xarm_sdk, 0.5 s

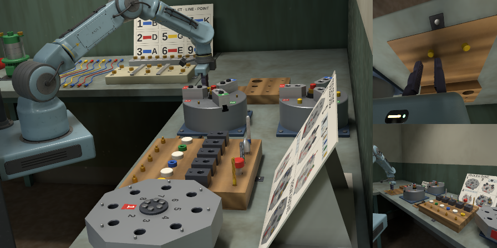R 704 140 48, 0 0 -100, 64 77 1, 25. Base. Camera -165 -1643 622, 37 86 -35, 90 -43 -9
arm.set_servo_cartesian([704.1, 140.1, 48.1, 179.7, 0.0, 140.6])
arm.set_gripper_position(292)
base.move(0.0, 0.0, 0.0)

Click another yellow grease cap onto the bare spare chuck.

arm.set_servo_cartesian([704.2, 139.0, 16.7, 179.8, 0.1, 140.6])
arm.set_gripper_position(186)
base.move(0.1, 0.0, 0.0)
